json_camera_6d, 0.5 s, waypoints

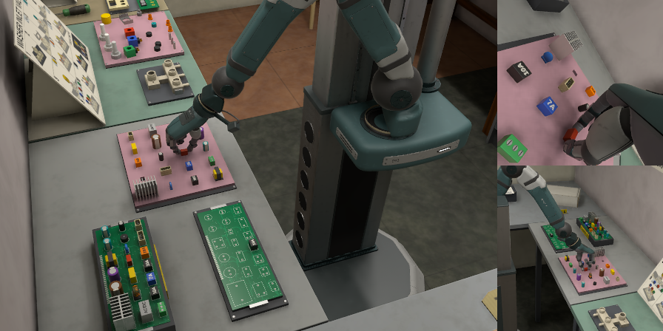R -168 -42 1359, -8 55 83, -95 22 -24, 7, tips 15 31 124, 15 61 126, 6 44 75. Base. Camera 909, 0 -74 -67
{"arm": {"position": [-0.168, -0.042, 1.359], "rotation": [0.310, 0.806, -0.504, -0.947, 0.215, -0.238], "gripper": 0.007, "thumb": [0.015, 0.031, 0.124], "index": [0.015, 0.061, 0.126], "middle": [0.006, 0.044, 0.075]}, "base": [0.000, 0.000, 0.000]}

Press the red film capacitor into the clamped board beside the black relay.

{"arm": {"position": [-0.168, -0.053, 1.350], "rotation": [0.312, 0.800, -0.512, -0.947, 0.219, -0.235], "gripper": 0.000, "thumb": [0.016, 0.043, 0.121], "index": [0.017, 0.048, 0.122], "middle": [0.006, 0.044, 0.069]}, "base": [0.000, 0.000, 0.000]}
